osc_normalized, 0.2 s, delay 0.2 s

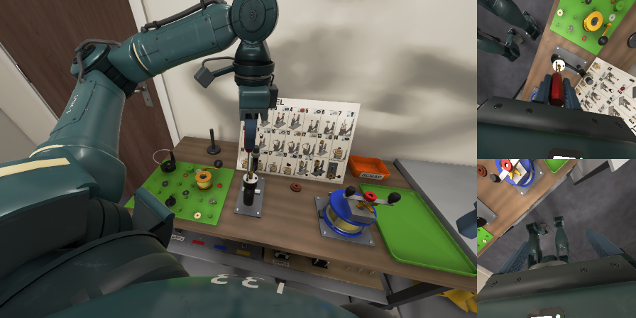R 317 -154 317, 0 0 -100, 0 -100 0, 110. L 359 218 279, 0 0 -100, 79 61 0, 23. Base. Head 37 40. Camera 97 51 482, 61 46 -64, 60 -80 0

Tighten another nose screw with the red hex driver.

[0.000, 0.000, 0.000, 0.000, 0.000, 0.000, -1.00, 0.000, 0.000, 0.031, 0.000, 0.000, 0.000, 0.99, 0.000, 0.000, 0.000, 0.000, 0.000]
